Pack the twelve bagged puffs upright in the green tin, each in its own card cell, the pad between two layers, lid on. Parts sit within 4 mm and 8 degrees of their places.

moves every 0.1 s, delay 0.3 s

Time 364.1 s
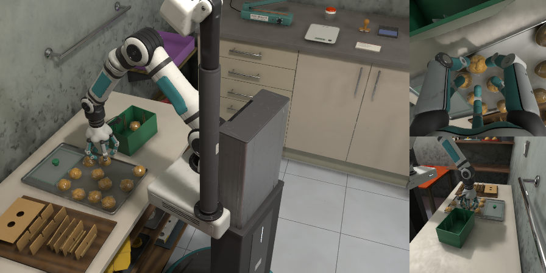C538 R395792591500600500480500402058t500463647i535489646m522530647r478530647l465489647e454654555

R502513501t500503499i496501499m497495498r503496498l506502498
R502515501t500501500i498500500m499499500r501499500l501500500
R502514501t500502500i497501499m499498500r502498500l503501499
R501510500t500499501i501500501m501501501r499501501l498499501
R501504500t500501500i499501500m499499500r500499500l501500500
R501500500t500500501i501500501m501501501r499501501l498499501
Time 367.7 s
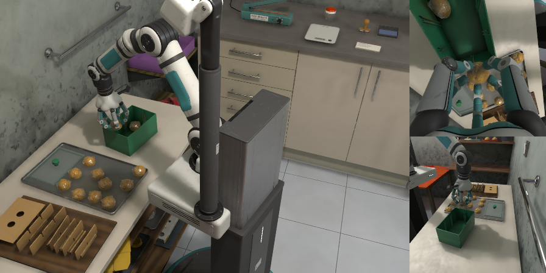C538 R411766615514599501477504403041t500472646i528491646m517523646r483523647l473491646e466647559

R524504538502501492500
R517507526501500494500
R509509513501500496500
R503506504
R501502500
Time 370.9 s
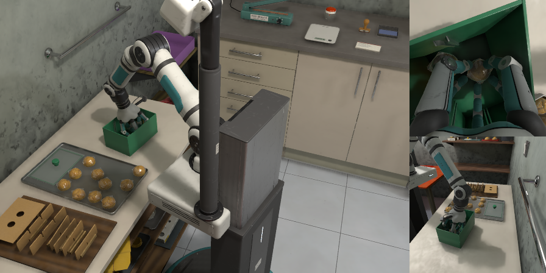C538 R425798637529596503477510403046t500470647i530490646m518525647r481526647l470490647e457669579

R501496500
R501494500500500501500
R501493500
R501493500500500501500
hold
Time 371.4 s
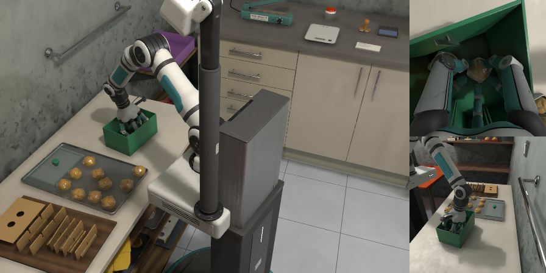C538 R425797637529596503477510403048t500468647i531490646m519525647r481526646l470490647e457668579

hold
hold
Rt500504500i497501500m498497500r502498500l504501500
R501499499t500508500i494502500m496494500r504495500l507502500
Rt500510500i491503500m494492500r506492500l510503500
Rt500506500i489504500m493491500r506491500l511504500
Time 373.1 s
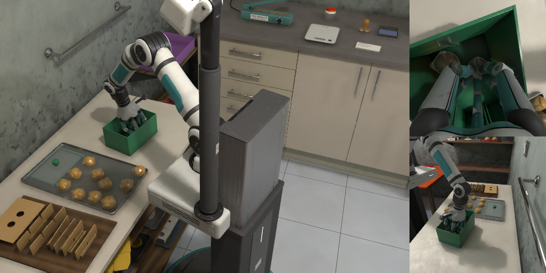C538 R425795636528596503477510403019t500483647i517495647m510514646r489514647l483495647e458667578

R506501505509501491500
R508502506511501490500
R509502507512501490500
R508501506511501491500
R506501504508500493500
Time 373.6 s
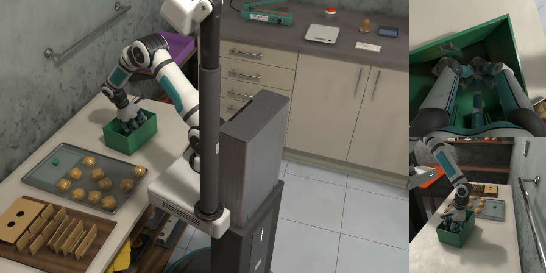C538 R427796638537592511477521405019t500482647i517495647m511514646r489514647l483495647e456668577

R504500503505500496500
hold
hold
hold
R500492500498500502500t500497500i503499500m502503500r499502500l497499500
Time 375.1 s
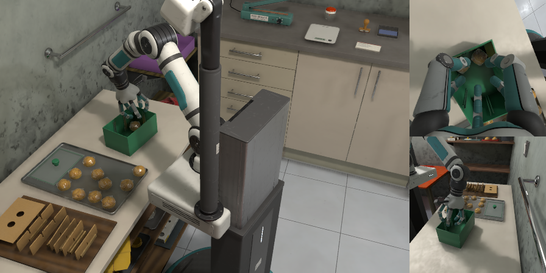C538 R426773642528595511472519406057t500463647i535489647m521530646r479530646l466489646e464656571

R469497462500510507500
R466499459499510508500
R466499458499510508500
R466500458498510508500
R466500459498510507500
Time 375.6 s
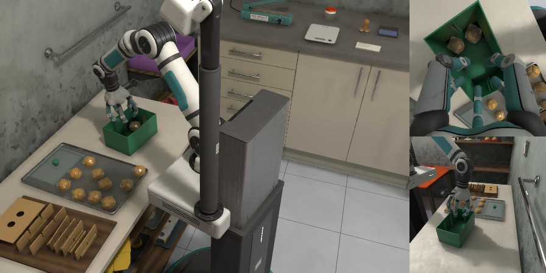C538 R413771627520598508458516411058t500463647i535489647m521530646r479530646l465489646e463653565

R466503460498511507500
R467508460498511507500
R469516462498512507500
R472524466498513506500
R477533473498512504500
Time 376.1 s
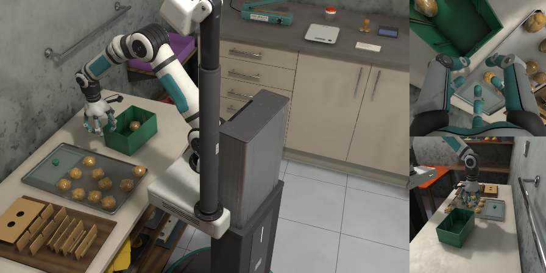C538 R393772605508600503440507421058t500463647i535489647m521530646r479530646l465489646e458651557

R483536480499510503500
R491529488499507502500
R497519494499505501500
R500509498500502501500
hold
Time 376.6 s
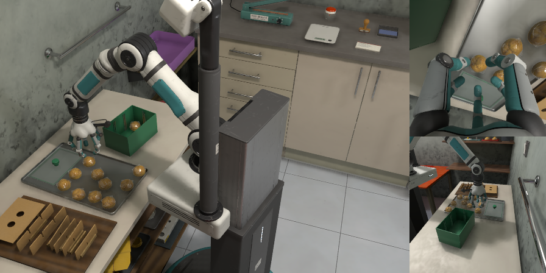C538 R379789590501600500424501435058t500463647i535489647m521530646r479530646l465489646e447659554

hold
hold
hold
R501503501t500503500i497501500m499497500r502497500l503501500
R501508502t500503499i496501499m498497499r502497499l504501499
R502513502t500504499i495501499m497496499r503496499l505501499
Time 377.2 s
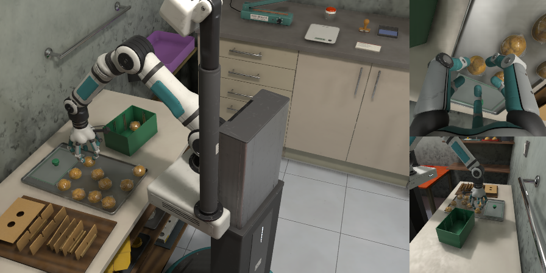C538 R379792589500600500422500437058t500463647i535489647m521530646r479530646l465489646e446660555

R501514502500501500500t500501500i499500500m499499500r500499500l501500500
R501513501t500502500i498501500m499498500r501498500l502501500
R501509500t500499501i501500501m501501501r499501501l499500501
R501504500
Rt500499500
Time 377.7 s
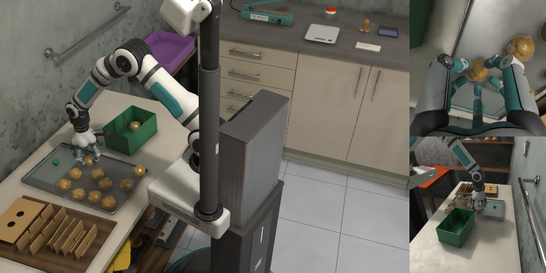C538 R379798590500600500422500438050t500467646i531490646m519527646r481527646l469490646e444664556

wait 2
Rt500504500i496501500m498497500r502497500l503501500
Rt500505500i495502500m497496500r503496500l505502500
Rt500505500i495502500m497496500r503496500
Rt500505500i495502500m497496500r503496500l505502500
Rt500501500i499500500m497496500r500500499l501500500
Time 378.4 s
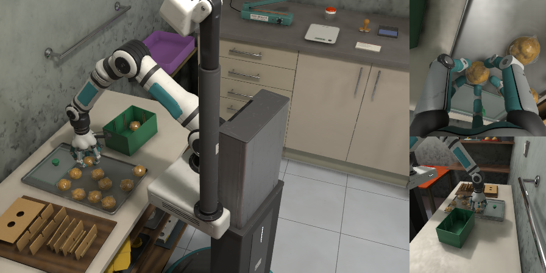C538 R379800590500600500422500437051t500467647i531490647m520527647r480527647l469490647e443665557

Rt500502499i496501499m499498499r502497499l503501499
Rt500503499i494501498m498497498r503495498l505502498
Rt500503498
hold
Rt500503499l505501498
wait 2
R501493500
R502485500
R502475501
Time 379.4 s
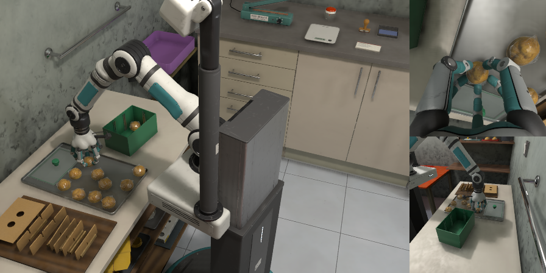C538 R379800590500600500422500437042t500471647i527491647m517523646r483524647l473491647e443665557

R502470502499502500500
R502475501499503500500
R502482501500503500500
R504480503500504500500
R508474506498506499500
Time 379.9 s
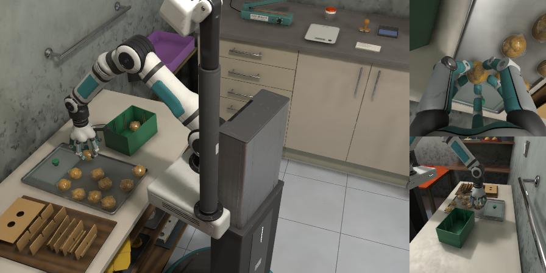C538 R379789590500600500421500439041t500472647i527491647m516522646r483524647l473491647e447660555

R515467513496510499500
R522464521495513498500
R529468528493514496500
R534475532492514495500
R537484535491513494500
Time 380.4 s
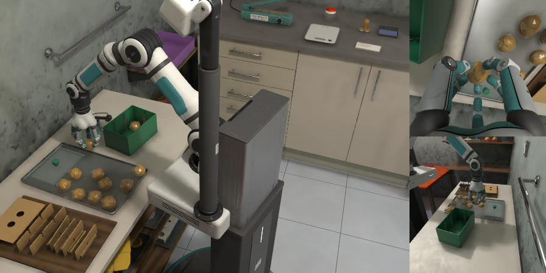C538 R385774595501600495412499452041t500472647i527491647m516522646r483524647l473491647e455652555

R538490536491512493500
R539496536490512493500
R539499536490511493500i494502497m500499500r502496498
R537503534491510493500
R532505529492510493500
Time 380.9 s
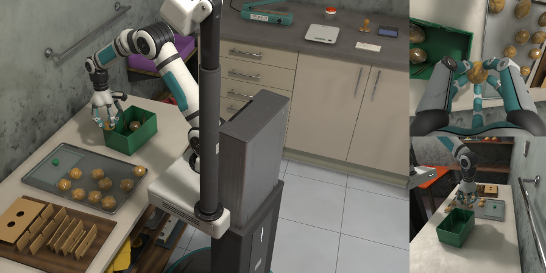C538 R405766613508597477403502474041t500472647i527491647m516522646r483524647l473491647e463654566

R521507519495507494500
R510508509497504496500
R503506502498502498500
hold
R501499499501500500500
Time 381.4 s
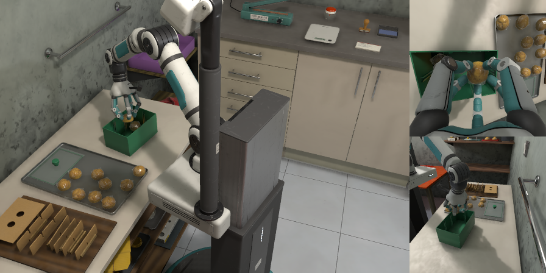C538 R418769625514592464401510488041t500472647i527492647m516522646r483524646l473491647e464660577

hold
hold
hold
R501505500
R501512500
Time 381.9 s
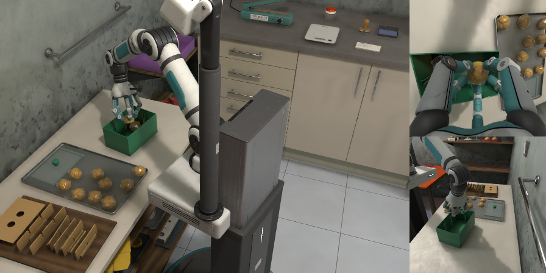C538 R419770625514592463401511489041t500472647i527492647m516522646r483524646l473491647e464662578

R500522499
R500531499i495500498m499500500r502496499l504502498
R501537499
R501538500
R501535500
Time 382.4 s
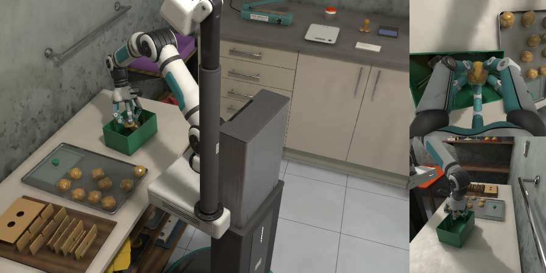C538 R418779625514592463401511489041t500472647i527492647m516522646r483524647l473491647e462666581

R501530499
R501521499
R501513500
R500505500
hold
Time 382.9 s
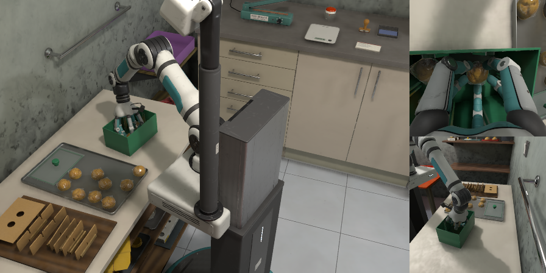C538 R419796625515592463401511489041t500472647i527491647m516523646r482524647l473492647e459674585

hold
hold
Rt500501499i497501499m500499500r501498499l502500499
Rt500499500i499500500m500499500r500499500l501500500
Ri501500500m500501500r500501500l499500500
Rt500499500m501501500r499501500
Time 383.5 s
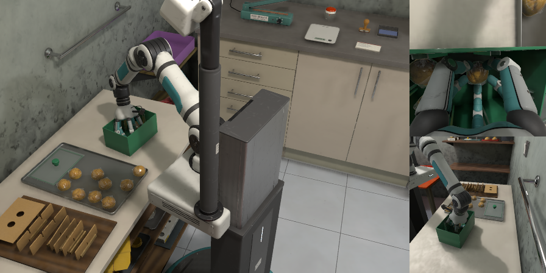C538 R418798625514592463401511489041t500472647i527491647m516523646r483524647l473492647e458676586

Rt500499500i501499500m501502500r499501500l499500500
Rt500498500i501499500r499501500l499500500
Rt500497500i502499500m502502500r498502500l497499500
Ri502499500r499501500l498499500
Rm501502500
Rm501501500
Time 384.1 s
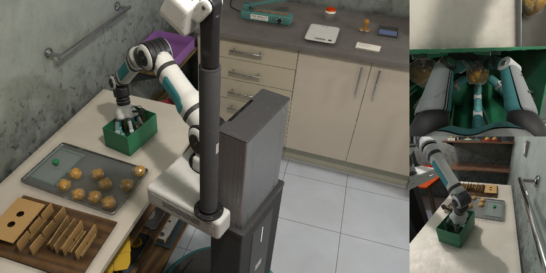C538 R418798625514592463401511489046t500469647i529491647m517524647r481526647l471491647e458676586

R501498500
R501495500
R501494499
R501496499
hold
hold
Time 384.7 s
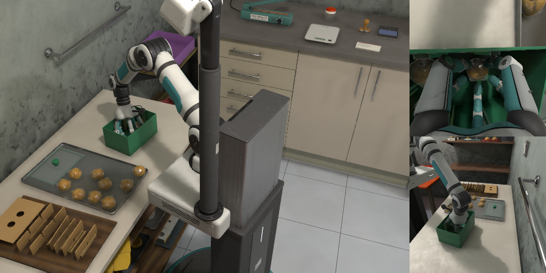C538 R418797625514592463401511489049t500467647i531490647m519526647r481527647l469490647e458675585

Rt500502500i497501500m499499500r502498500l502501500
Rt500505500i494502500m497496500r504495500l506502500
Rt500508500m495493500r506492500l509503500
Rt500505500i494502499m494492500r504495499l506502500
Rt500505500i494502499m497496500r504495499l506502499
Ri497501500r501498500l502500500
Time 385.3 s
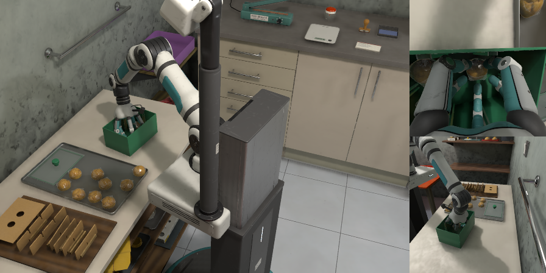C538 R418796625514592463401511489043t500471647i527491647m517524647r483524647l472491647e458675585

Rt500504499i495502498m498496498r503495498l506502498
Rt500501500i499501500m499498500r501499500l501500500
Rt500501499i498501499m499499499r501499499l501500499
Rt500503499i496501499m498497499r502497499l503501499
Rt500499500i500499500m499500500r499500500l499500500
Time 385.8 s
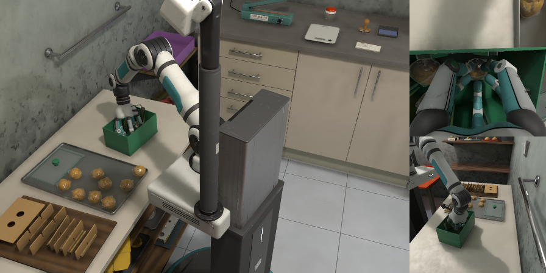C538 R418796625514592463401511489027t500478646i520493646m513517646r488517646l480494646e458675585

Rt500502500i497501499m498497499r502497499l503501499
hold
R500499498499499501500t500502499l503501499
R500499497497499502500
R499500494493498505500t500499501i502499502m502503502r498503502l498499502
R499500492490497507500i503499502m502503502l497499502
R498501489489497507500
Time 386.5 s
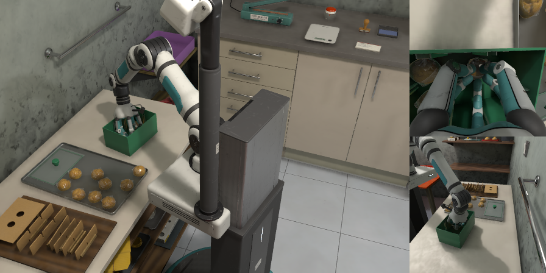C538 R418796625513591461401509488020t500481645i517495645m510514645r490513645l483495645e458675586

R498501489489498507500
R499501492492498506500
R500501495495499504500
hold
Rt500499501
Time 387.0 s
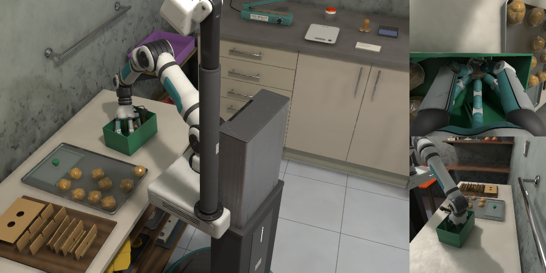C538 R417797620505584446402495483025t500480646i520494647m512516647r488516647l480494647e459679589

Rt500498501
hold
R501499499t500497501i501500500m501501500r499501500l499500500
R501495501502499499500t500493501i504499500m503504500r497504500l496499500
R502489503504499498500t500488501i507498500m505507500r495507500l492498500
R503479507508498496500t500489500i510497500m506509500r494509500l490497500
R504470510512498494500t500491499i511496500m507509500r493510500l489496500
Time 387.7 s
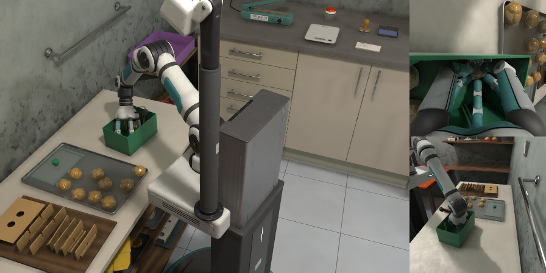C538 R417796619504584445402494482028t500477647i521493647m513518647r487517647l479493647e460679589

R504464512514498492500t500494499i509497500m505508500l491497500
R504463512514497492500
R504467511513497493500
R504473508510498494500m501501500r499501500
R502481504506500497500
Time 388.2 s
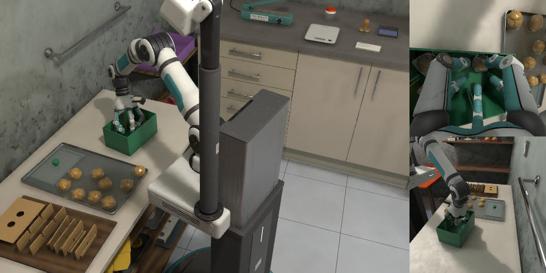C538 R419781625516592464403509479056t500464646i534489647m521529647r479529646l466489647e461667581

R502487498504501499500
R506491486505503501500
R509493472506504503500
R512495459507506505500
R514497452508507505500
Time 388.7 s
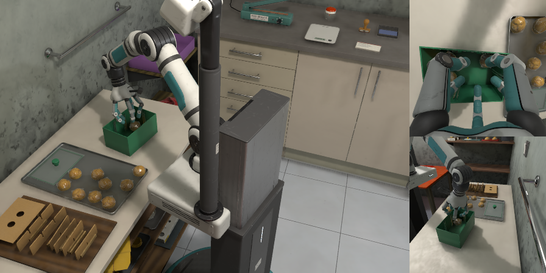C538 R420772626521595476403516481058t500463646i535489647m522530647r478530647l465489647e463659574

R515499449508507505500
R515500449507507505500
R516504449507508505500
R516508450507509505500
R514517454506509505500
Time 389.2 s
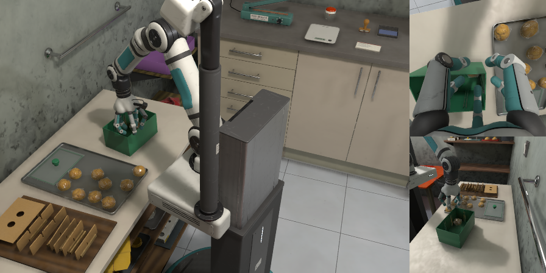C538 R426771601510599489401509495058t500463646i535489647m522530647r478530647l465489647e475642555

R513526459505509505500
R510533469504509503500
R507535479502508502500
R504529489501506501500
R502519496500503501500
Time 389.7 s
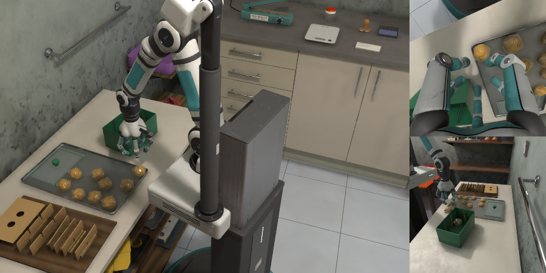C538 R432782578501600500401501513058t500463646i535489647m522530647r478530647l465489647e479637544

R502508499
R502502500
hold
hold
hold
